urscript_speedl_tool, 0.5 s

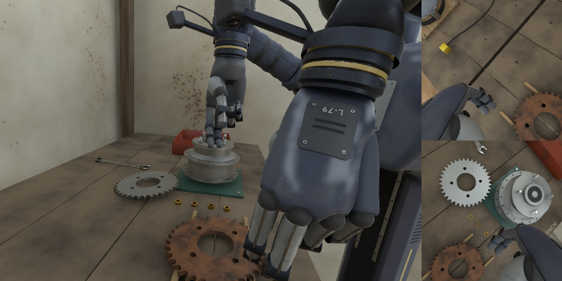R 20 73 376, 7 77 -64, -9 64 76, 61, tips 15 9 124, 23 84 125, 6 85 125, -10 40 66, -21 39 59. L 74 127 199, 7 87 50, 35 -49 80, 59, tips 15 -10 125, 24 -84 125, 6 -84 126, -10 -40 66, -21 -39 60. Base. Camera 246, 2 23 97, 100 -8 0

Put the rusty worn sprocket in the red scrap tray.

speedl(in_tool([0.003, 0.037, 0.093, 0.00, 0.00, 0.00]), a=5) # right
rq_move(94) # right
set_thumb([0.000, 0.000, 0.000]) # right
set_index([0.000, 0.000, 0.000]) # right
set_middle([0.000, 0.000, 0.000]) # right
set_ring([0.000, 0.000, 0.000]) # right
set_little([0.000, 0.000, 0.000]) # right
speedl(in_tool([0.072, -0.008, 0.020, -0.27, 0.30, -0.78]), a=5) # left
rq_move(94) # left
set_thumb([0.000, 0.000, 0.000]) # left
set_index([0.000, 0.000, 0.000]) # left
set_middle([0.000, 0.000, 0.000]) # left
set_ring([0.000, 0.000, 0.000]) # left
set_little([0.000, 0.000, 0.000]) # left
set_base([0.000, 0.000, 0.000])
